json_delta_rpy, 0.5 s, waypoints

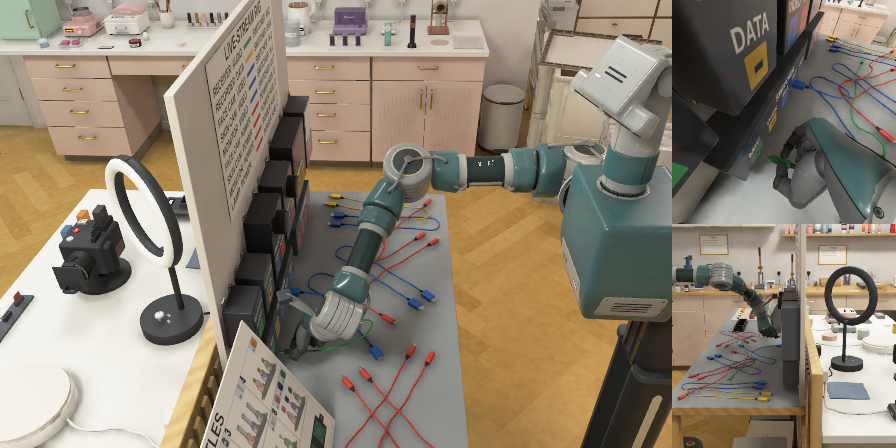R 632 31 37, 47 18 -86, 3 -98 -19, 1, tips 18 34 108, 19 55 110, 7 45 62, -10 44 55, -22 43 50. Base. Camera 434 865 972, 9 -81 -58, -100 -9 -3

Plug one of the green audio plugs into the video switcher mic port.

{"arm": {"position": {"x": 13.0, "y": 0.9, "z": 3.0}, "rotation": {"roll": 0.0, "pitch": -0.2, "yaw": 0.2}, "grip": 0.00, "thumb": {"thumb_x": 1.9, "thumb_y": 18.0, "thumb_z": -11.0}, "index": {"index_x": 3.0, "index_y": -17.0, "index_z": -12.0}, "middle": {"middle_x": 0.0, "middle_y": -0.1, "middle_z": 0.1}, "ring": {"ring_x": 0.0, "ring_y": 0.0, "ring_z": 1.0}, "little": {"little_x": 1.0, "little_y": -1.0, "little_z": 1.0}}, "base": {"forward": 0.0, "left": 0.1, "turn_left": 0.0}}
